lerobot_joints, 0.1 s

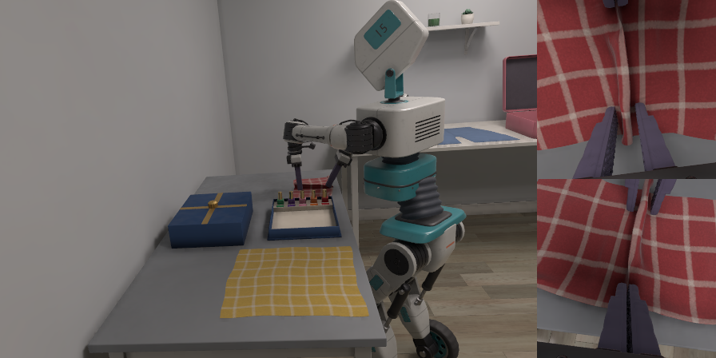R joints 94 39 -114 117 -117 47 44, 463 -67 21, 33 33 -88, 71 -70 0, 2. L joints 89 3 -107 50 -76 77 -89, 566 26 15, -5 -5 -100, -71 70 0, 24. Torso joints 314. Base. Camera -792 1341 648, 74 -61 -29, -65 -75 -8
{"right_j1.pos": 94.0, "right_j2.pos": 39.2, "right_j3.pos": -114.1, "right_j4.pos": 116.7, "right_j5.pos": -117.3, "right_j6.pos": 47.3, "right_j7.pos": 43.6, "right_grip.pos": 1, "left_j1.pos": 89.2, "left_j2.pos": 2.5, "left_j3.pos": -106.8, "left_j4.pos": 49.7, "left_j5.pos": -75.7, "left_j6.pos": 76.5, "left_j7.pos": -89.4, "left_grip.pos": 19, "t1.pos": 314.5, "forward.pos": 0.0, "left.pos": 0.0, "turn_left.pos": 0.0}

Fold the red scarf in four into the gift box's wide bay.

{"right_j1.pos": 94.0, "right_j2.pos": 39.2, "right_j3.pos": -114.1, "right_j4.pos": 116.6, "right_j5.pos": -117.2, "right_j6.pos": 47.3, "right_j7.pos": 43.6, "right_grip.pos": 0, "left_j1.pos": 89.3, "left_j2.pos": 3.6, "left_j3.pos": -106.9, "left_j4.pos": 51.6, "left_j5.pos": -75.9, "left_j6.pos": 76.1, "left_j7.pos": -88.6, "left_grip.pos": 19, "t1.pos": 314.5, "forward.pos": 0.0, "left.pos": 0.1, "turn_left.pos": 0.0}
